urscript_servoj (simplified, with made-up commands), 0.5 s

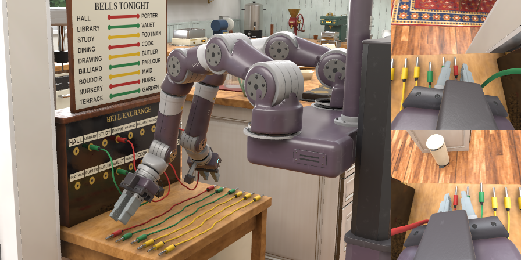R joints -16 73 15 78 107 -48 -18, 489 -231 54, 15 -69 -70, -98 -21 0, 27. L joints -16 69 24 71 110 -49 -23, 489 228 55, 14 70 -70, 98 -21 -1, 27. Torso joints 826. Base. Camera -532 1380 646, 55 -81 -22, -83 -56 1
right: servoj([-0.2792, 1.2706, 0.2641, 1.3662, 1.8652, -0.8333, -0.3223])
right: rq_move(183)
left: servoj([-0.2861, 1.1993, 0.4231, 1.2377, 1.9197, -0.8536, -0.3933])
left: rq_move(181)
set_torso([0.826])
set_base([0.000, 0.000, 0.0000])

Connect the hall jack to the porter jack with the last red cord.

right: servoj([-0.2758, 1.3954, 0.2439, 1.2481, 1.8611, -0.8281, -0.3287])
left: servoj([-0.2898, 1.3485, 0.3788, 1.1084, 1.9400, -0.8698, -0.4173])
set_base([0.000, 0.000, 0.0001])
